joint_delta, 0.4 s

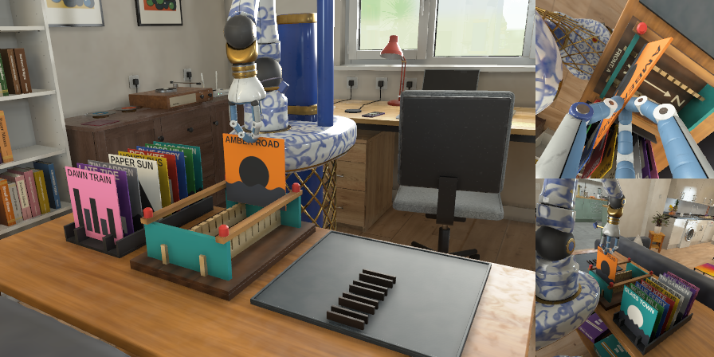R joints -37 9 -14 125 7 49 17, 360 148 258, -7 2 -100, 100 2 -7, 0, tips 0 -10 146, 6 5 146, -6 4 146. Torso joints 541. Base. Camera 1295 792 502, -80 -52 -30, -53 85 -4

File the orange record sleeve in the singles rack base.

R503514503511507475494499t500511494i488492492m512492492 B500500500
